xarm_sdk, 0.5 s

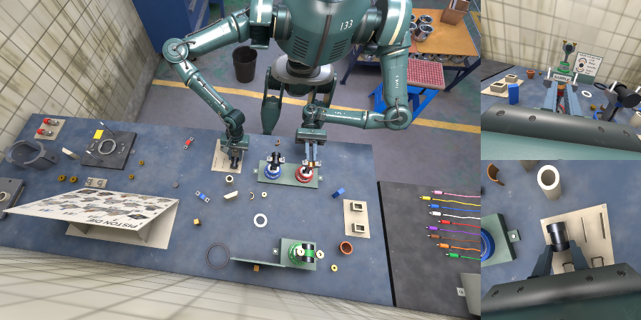R 441 -272 852, 26 -1 -96, -1 -100 0, 33. L 464 22 956, 100 1 0, 1 -100 -1, 14. Base. Camera 827 -167 1697, -40 -9 -91, -13 99 -4
right.set_servo_cartesian([440.7, -272.3, 851.7, 179.7, -15.3, -0.2])
right.set_gripper_position(257)
left.set_servo_cartesian([463.9, 22.4, 955.6, -99.9, -89.3, -79.6])
left.set_gripper_position(109)
base.move(0.0, 0.0, 0.0)

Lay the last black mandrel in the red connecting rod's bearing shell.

right.set_servo_cartesian([440.6, -271.8, 851.7, 179.8, -15.3, -0.2])
right.set_gripper_position(172)
left.set_servo_cartesian([465.8, 23.4, 955.7, -98.6, -89.3, -80.9])
base.move(0.1, -0.1, 0.0)
